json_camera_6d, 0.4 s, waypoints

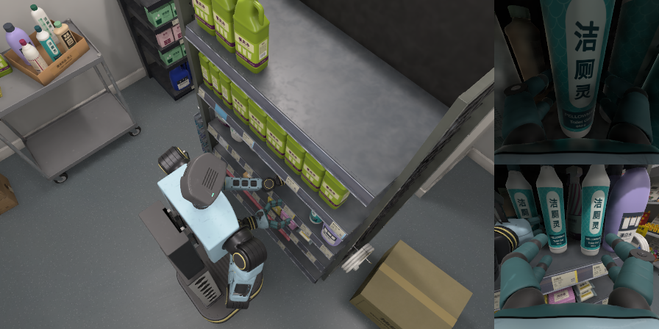R 164 215 1640, 94 -31 13, 34 82 -46, 81, tips 19 -49 131, 19 48 131, -19 48 131, -19 -48 131. L 299 14 1754, 91 -38 17, 41 79 -45, 57, tips 18 36 131, 19 -37 131, -19 -37 131, -19 36 131. Base. Camera 1655, -3 -48 -88
{"right": {"position": [0.164, 0.215, 1.640], "rotation": [-0.031, -0.478, -0.878, 0.336, 0.822, -0.460], "gripper": 0.081, "thumb": [0.019, -0.049, 0.131], "index": [0.019, 0.048, 0.131], "middle": [-0.019, 0.048, 0.131], "ring": [-0.019, -0.048, 0.131]}, "left": {"position": [0.299, 0.014, 1.754], "rotation": [-0.034, -0.479, -0.877, 0.413, 0.792, -0.449], "gripper": 0.057, "thumb": [0.018, 0.036, 0.131], "index": [0.019, -0.037, 0.131], "middle": [-0.019, -0.037, 0.131], "ring": [-0.019, 0.036, 0.131]}, "base": [0.000, 0.000, 0.000]}

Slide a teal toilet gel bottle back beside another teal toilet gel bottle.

{"right": {"position": [0.164, 0.215, 1.640], "rotation": [-0.032, -0.478, -0.878, 0.336, 0.822, -0.460], "gripper": 0.081, "thumb": [0.019, -0.049, 0.131], "index": [0.019, 0.049, 0.131], "middle": [-0.019, 0.048, 0.131], "ring": [-0.019, -0.049, 0.131]}, "left": {"position": [0.299, 0.014, 1.754], "rotation": [-0.035, -0.479, -0.877, 0.413, 0.792, -0.449], "gripper": 0.079, "thumb": [0.018, 0.049, 0.131], "index": [0.019, -0.049, 0.131], "middle": [-0.019, -0.049, 0.131], "ring": [-0.019, 0.049, 0.131]}, "base": [0.000, 0.000, 0.000]}
